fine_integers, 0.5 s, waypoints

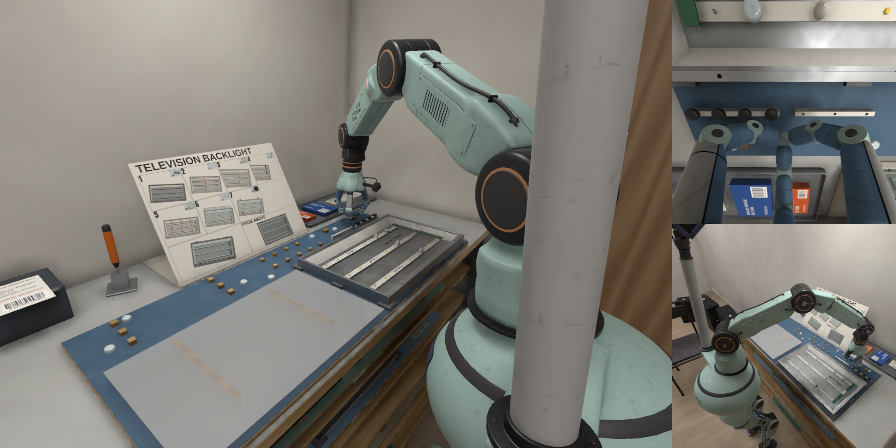R 525 -346 47, 0 -1 -100, 51 86 0, 11, tips 0 -13 132, 12 7 132, -12 7 131. Base. Camera -83 498 440, 58 -73 -37, -78 -62 1
52484,-34608,4732,8209,30282,-66,1112,0,-1330,13192,1217,708,13171,-1151,669,13145,0,0,0

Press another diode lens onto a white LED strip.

40233,-36371,4976,8226,30318,-59,0,0,-786,12845,464,306,12722,-450,249,12673,-6,-19,0
